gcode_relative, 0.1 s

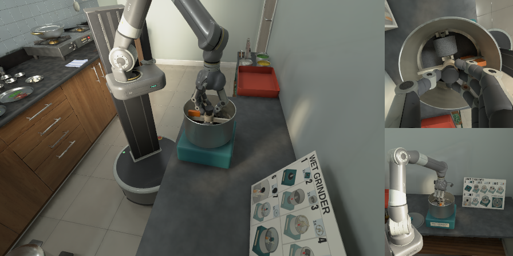R 520 215 251, 0 0 -100, -86 -50 0, 37, tips 0 -29 176, 30 21 176, 0 32 179, -30 18 176. Base. Camera 1068 -176 727, -66 36 -66, 50 86 -3

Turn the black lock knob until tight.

G91 G1 X-0.2 Y-0.9 Z-0.1 A0.0 B0.0 C0.0 S37.5
M100 (thumb) 0.0 -2.1 0.0
M100 (index) 0.0 1.6 0.1
M100 (middle) 0.0 2.2 0.0
